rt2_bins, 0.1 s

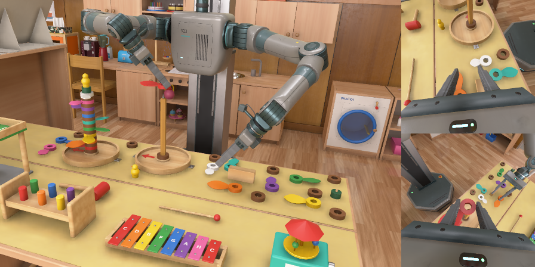R 581 90 331, -42 45 -79, 73 68 -1, 48. L 621 358 87, 2 -61 -79, -100 -4 0, 59. Base. Camera 1709 724 639, -86 -36 -37, -40 91 4

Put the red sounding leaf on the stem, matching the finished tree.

0 129 129 125 127 127 130 178 135 147 127 128 128 151 138 128 128 128
